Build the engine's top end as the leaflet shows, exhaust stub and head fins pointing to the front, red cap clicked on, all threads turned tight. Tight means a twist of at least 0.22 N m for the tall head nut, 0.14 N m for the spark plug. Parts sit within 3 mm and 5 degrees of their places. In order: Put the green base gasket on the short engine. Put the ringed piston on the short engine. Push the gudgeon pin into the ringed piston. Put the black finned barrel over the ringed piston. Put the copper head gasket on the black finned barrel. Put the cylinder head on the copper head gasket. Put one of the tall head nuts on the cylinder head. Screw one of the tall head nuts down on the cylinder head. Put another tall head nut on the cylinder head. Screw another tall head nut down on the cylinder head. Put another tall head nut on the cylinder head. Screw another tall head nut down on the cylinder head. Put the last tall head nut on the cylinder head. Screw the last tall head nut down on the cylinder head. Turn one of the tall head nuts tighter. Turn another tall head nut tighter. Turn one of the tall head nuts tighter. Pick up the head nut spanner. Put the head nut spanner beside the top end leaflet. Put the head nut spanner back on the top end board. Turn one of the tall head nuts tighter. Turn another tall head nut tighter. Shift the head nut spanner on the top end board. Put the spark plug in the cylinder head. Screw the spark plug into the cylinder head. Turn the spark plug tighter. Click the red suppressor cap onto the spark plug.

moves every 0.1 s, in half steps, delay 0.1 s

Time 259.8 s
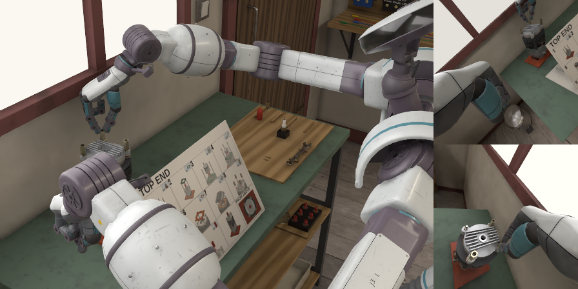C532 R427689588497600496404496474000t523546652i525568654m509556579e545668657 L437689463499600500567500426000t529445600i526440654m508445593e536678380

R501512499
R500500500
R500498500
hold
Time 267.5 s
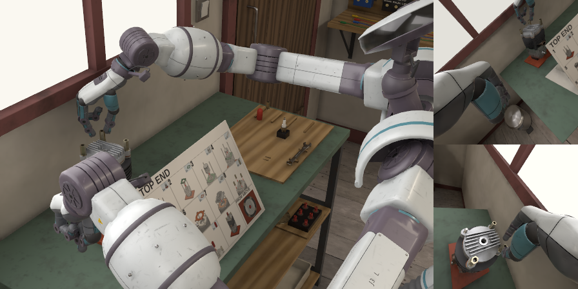C532 R425690585496600499403496475010t513534654i524575655m508555593e543669654 L437689463500600500567500426000t529445600i526439654m508445593e536678380

R524502516t502503499
R509502538t499500500
R494502548
R478502542
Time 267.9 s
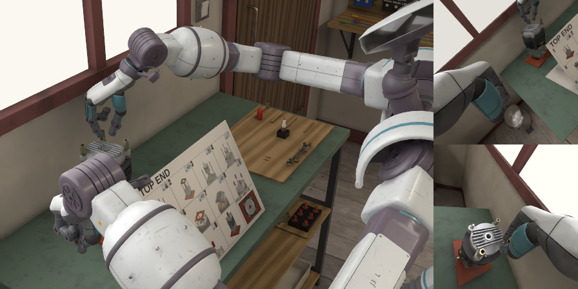C532 R430690586496600499404495474002t523543653i524576655m508555593e547670658 L437689462499600500567500426000t529445600i526439654m508445593e537678380

R469502529i499493498
R470500500i500494499
R476498481i500499500
R492498461
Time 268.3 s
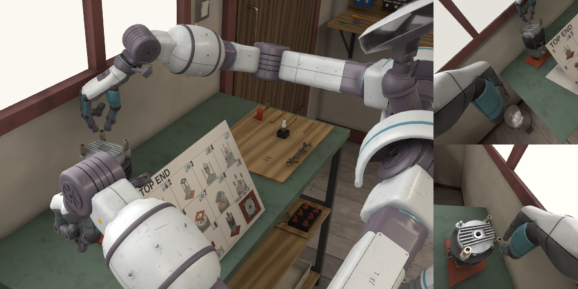C532 R426690592496600499403496474003t521542653i524575655m508554593e545669656 L437689463499600500567500426000t529445600i526439654m508445593e536678380

R506500452e489496488
R521500462i500501500e500498500
R530500479t510506499e511502512
R531502498t509508499e517504520
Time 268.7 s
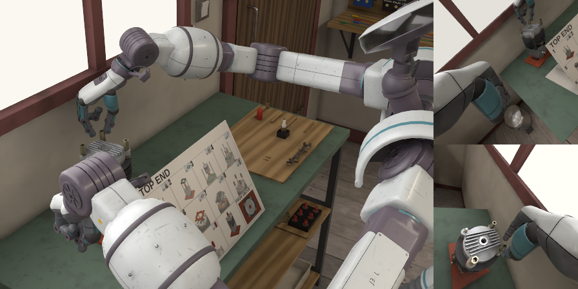C532 R426690585496600499403496474009t515535654i524574655m508555593e543669654 L437689463499600500567500426000t529445600i526439654m508445593e536678380

R524502516t503503499
R509502535t499500500
R494500548
R478502542
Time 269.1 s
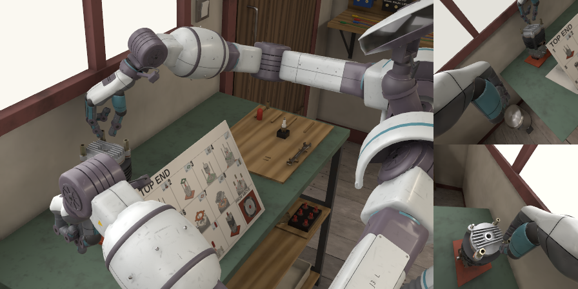C532 R430690586496600499404496474003t523542653i524576655m508555593e546670658 L437689462499600500567500426000t529445600i526439654m508445593e537678380

R469502529i499493498
R472500499i500494499
R476498481i500499500
R491498462
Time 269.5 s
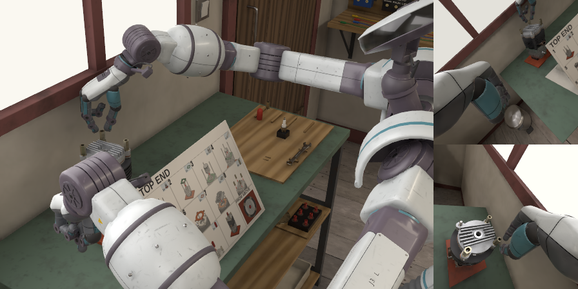C532 R425690592496600498403496474002t521542653i524574655m508555593e545669656 L437689463499600499567500426000t529445600i526439654m508445593e536678380

R506500452
R521500462t504502500e500498500
R530502479t509506500e511498512
R522500493t508508499
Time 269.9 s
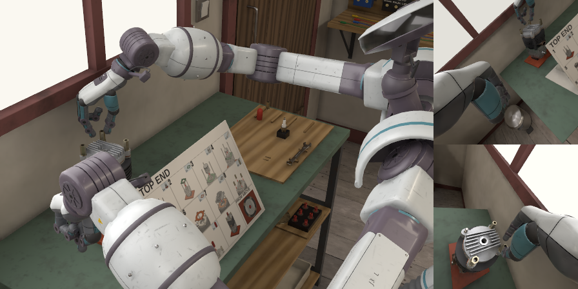C532 R426690585496600499403496474009t516535654i524574655m508555593e543669654 L437689463500600500567500426000t529445600i526439654m508445593e536678380

Rt503504499
Rt500501500
Rt498499500
R500500500
